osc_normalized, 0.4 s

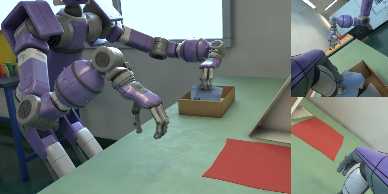R 565 -271 913, 1 -1 -100, 100 0 1, 53, tips 15 13 125, 21 80 125, 4 80 125, -12 81 122. L 515 267 896, 4 -44 -90, -7 90 -44, 0, tips 14 -37 125, 21 -51 126, 5 -51 125, -13 -47 122. Base. Camera 987 -957 1228, -51 82 -27, 86 51 -8

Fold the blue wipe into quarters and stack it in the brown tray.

[0.000, 0.000, 0.000, 0.000, 0.000, 0.000, -0.10, 0.000, 0.000, 0.000, 0.000, 0.000, 0.000, 0.000, 0.000, 0.000, 0.000, 0.000, 0.000, -0.008, 0.157, -0.125, 0.088, 0.000, 0.001, 1.00, 0.000, 0.000, 0.000, 0.000, 0.000, 0.000, 0.000, 0.000, 0.000, 0.000, 0.000, 0.000, 0.000, 0.000, 0.000]
